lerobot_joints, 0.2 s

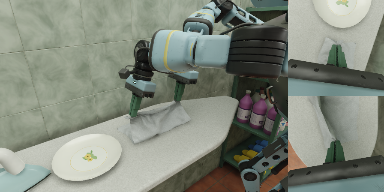R joints 148 -8 -126 82 -55 52 26, 505 90 981, 16 11 -98, 71 -70 4, 2. L joints 128 28 -108 73 85 -82 -90, 654 249 986, 24 22 -95, 71 -70 1, 2. Torso joints 421. Camera 504 785 1287, 18 -90 -40, -98 -19 -3
{"right_j1.pos": 147.5, "right_j2.pos": -7.6, "right_j3.pos": -126.1, "right_j4.pos": 82.2, "right_j5.pos": -54.7, "right_j6.pos": 52.3, "right_j7.pos": 26.2, "right_grip.pos": 2, "left_j1.pos": 128.3, "left_j2.pos": 28.5, "left_j3.pos": -107.7, "left_j4.pos": 73.4, "left_j5.pos": 85.2, "left_j6.pos": -81.6, "left_j7.pos": -89.8, "left_grip.pos": 1, "t1.pos": 420.7}

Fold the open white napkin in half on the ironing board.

{"right_j1.pos": 144.0, "right_j2.pos": -5.9, "right_j3.pos": -127.8, "right_j4.pos": 80.0, "right_j5.pos": -56.2, "right_j6.pos": 53.2, "right_j7.pos": 23.1, "right_grip.pos": 1, "left_j1.pos": 125.4, "left_j2.pos": 23.0, "left_j3.pos": -108.0, "left_j4.pos": 67.4, "left_j5.pos": 83.4, "left_j6.pos": -79.9, "left_j7.pos": -89.4, "left_grip.pos": 1, "t1.pos": 420.2}
